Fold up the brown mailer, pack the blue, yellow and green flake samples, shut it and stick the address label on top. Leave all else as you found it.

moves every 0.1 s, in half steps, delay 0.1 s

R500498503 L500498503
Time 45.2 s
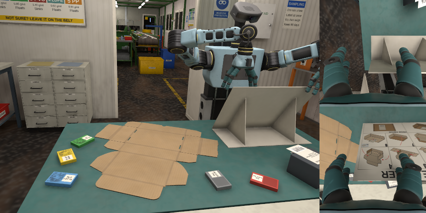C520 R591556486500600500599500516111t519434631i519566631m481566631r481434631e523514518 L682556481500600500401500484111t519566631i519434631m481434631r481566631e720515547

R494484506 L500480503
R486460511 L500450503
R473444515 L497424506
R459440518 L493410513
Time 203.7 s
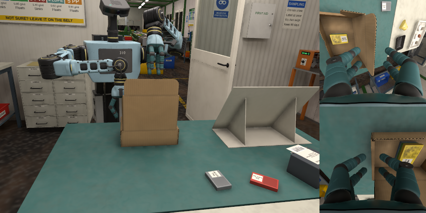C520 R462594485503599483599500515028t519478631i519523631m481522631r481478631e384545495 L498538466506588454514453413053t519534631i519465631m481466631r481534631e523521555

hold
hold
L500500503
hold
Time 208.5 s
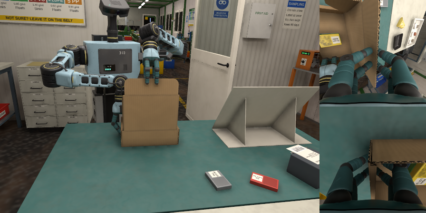C520 R462613485503598483599499515003t519490630i519510630m481510631r481490630e384554496 L496550464509583445512444418000t519507630i519492630m481493630r481508629e530529558

L493522541451500493500
L494530540451500493500
L496538535451500493500
L496546530451500495500i500517491m500517491
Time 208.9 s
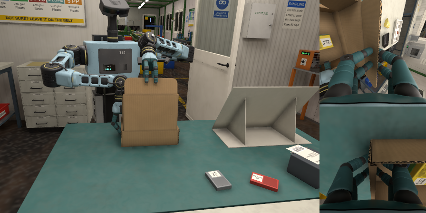C520 R462613485503598483599499515003t519490630i519510630m481510631r481490630e384554496 L495552470512563423509422438000t519508631i519493629m481493629r481509630e540534566

L497552525452502494500
L497558520452502494500i500514493m500513493r500481490
L498560516452500494500i500516492m500515492
L499562510452500494500
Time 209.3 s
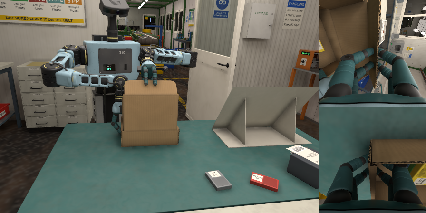C520 R462613485503598483599499515003t519490630i519510630m481510631r481490630e385554496 L494557475514540409505408460000t519509631i519495628m481496628r481509630e545542572

L499562504452500494500i500517490m500517490r500483491
L500560497455502494500
L501556493458502494500
L500550489465502496500e489550503
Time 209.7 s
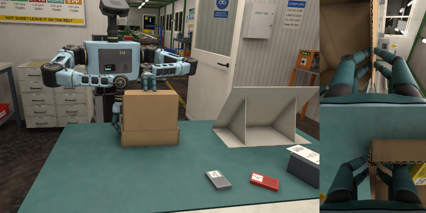C520 R462613485503598483599499515003t519490630i519510630m481510631r481490630e385554496 L494563476515518403502402482000t519508630i519495629m481495629r481508629e546552575

L500544489472500497500t500486494i500519489m500519489r500485493
L500532492482500498500
L500522494i500520487m500520487
hold
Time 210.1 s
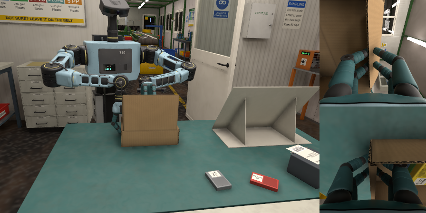C520 R462613485503598483599500515003t519490630i519510630m481510631r481490630e385554496 L494569474515499401500400501000t519508630i519493630m481493630r481508629e545559575

hold
hold
hold
L499502507513502501500t500493497i500511494m500511494r500493497
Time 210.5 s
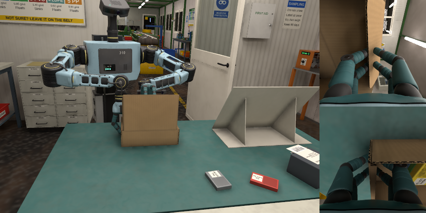C520 R462613485503598483599500515003t519490630i519510630m481510631r481490630e385554496 L494570474515495401499400505000t519508630i519493630m481493630r481508629e544560575

L498492516521502504500t500499500i500501500m500501500r500499500
L496480527532500504500t500502500i500498500m500498500r500502500
R497512503t500510496i500485494m500483492r500516493 L494470534540500506500t500504500i500496500m500496500r500504500
R497510503t500503499i500495498m500494498r500506498 L493460541547500507500t500511500i500488499m500488499r500512500
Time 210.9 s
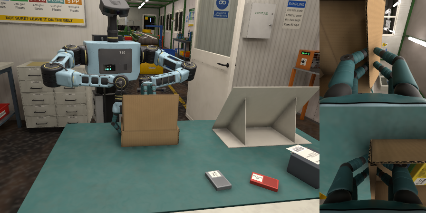C520 R462613485503598483599500515003t519490630i519510630m481510631r481490630e385554496 L494569476515502401500400498002t519509630i519491631m481491631r481509629e546558576

R497506503500502500500t500499500i500501500m500501500r500499500 L493452541551500509500t500503500i500496500m500496500r500504501
R497502503t500497500i500503500m500503500r500497500e501492499 L494450537554500509500t500513500i500487500m500487500r500516501
R499494501t500495500i500505500m500505500r500495500e501490499 L494446528555500507500t500525499i500479500m500479500r500523501
R499464501t500492500i500508500m500509500r500492500 L493446521555502507500t500523500r500519501
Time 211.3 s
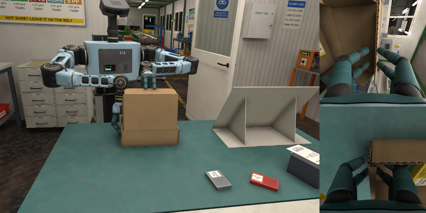C520 R462614485503598483599500515007t518488630i519512630m481512631r481488631e384554496 L494563481515527405505404473019t519519631i519484631m481484631r481519630e548549577

R499432501m500509499 L493444513555502507500t500511500i500486500m500486500r500510500
R497408503i500504501m500505500 L494444508555502507500t500500501r500503500
R494402503501500499500t500503501i500497501m500496500r500504500 L496446501554500509500
R482412501503500492500m500496500r500504500 L494450483554500509500
